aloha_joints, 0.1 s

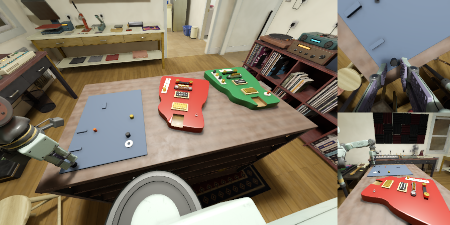R joints -117 103 71 123 69 98 24, 455 299 68, 1 0 -100, -56 -83 0, 28. Torso joints 618. Base. Head -14 48. Camera 232 -19 466, 65 -16 -74, -24 -97 0
[-2.037, 1.795, 1.238, 2.141, 1.200, 1.714, 0.423, 0.23, 0.618, 0.000, 0.000, 0.000, -0.243, 0.838]

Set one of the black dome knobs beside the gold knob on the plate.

[-2.039, 1.792, 1.243, 2.145, 1.205, 1.711, 0.423, 0.23, 0.618, 0.000, 0.000, 0.000, -0.242, 0.838]
